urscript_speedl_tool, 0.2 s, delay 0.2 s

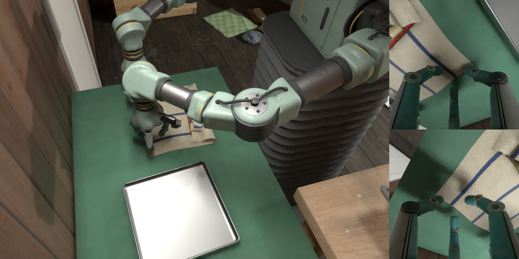R -179 715 771, 2 100 -5, 44 -5 -90, 48, tips 0 -32 147, 28 16 146, -27 16 147. L -126 714 579, 0 100 6, 8 6 -100, 48, tips 0 32 147, 28 -16 147, -28 -16 147. Base. Camera 753, 0 76 65, 100 0 0

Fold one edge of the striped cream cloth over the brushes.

speedl(in_tool([0.001, -0.003, 0.036, 0.00, 0.01, 0.03]), a=5) # right
rq_move(169) # right
set_thumb([0.000, 0.000, 0.000]) # right
set_index([0.000, 0.000, 0.000]) # right
set_middle([0.000, 0.000, 0.000]) # right
speedl(in_tool([0.001, 0.005, 0.033, 0.00, 0.00, 0.00]), a=5) # left
rq_move(169) # left
set_thumb([0.000, 0.000, 0.000]) # left
set_index([0.000, 0.000, 0.000]) # left
set_middle([0.000, 0.000, 0.000]) # left
set_base([0.000, 0.000, 0.00])
